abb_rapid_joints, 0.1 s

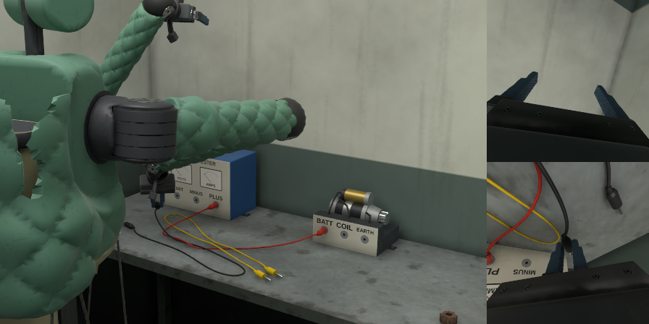R joints 84 21 -111 96 -129 51 -115, 822 94 73, 45 24 -86, -48 88 0, 17. L joints 69 7 -36 110 5 -102 37, 848 -18 674, 95 -2 -32, 2 100 0, 110. Torso joints 826. Base. Camera -1237 -912 867, 91 31 -28, 32 -95 0
T_ROB_R: MoveAbsJ [84.2,20.6,-110.6,96.0,-129.0,51.2,-114.8], vmax, fine, tool0;
T_ROB_R: g_MoveTo 16.5;
T_ROB_L: MoveAbsJ [68.9,7.1,-36.3,109.8,4.7,-102.3,37.4], vmax, fine, tool0;
T_ROB_L: g_MoveTo 110.0;
Set_torso [825.7];
Set_base [0.0,0.0,0.0];

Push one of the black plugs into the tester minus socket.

T_ROB_R: MoveAbsJ [83.5,19.9,-109.5,94.6,-131.4,59.1,-100.9], vmax, fine, tool0;
T_ROB_R: g_MoveTo 0.0;
T_ROB_L: MoveAbsJ [68.9,7.0,-36.3,109.8,4.7,-102.4,37.4], vmax, fine, tool0;
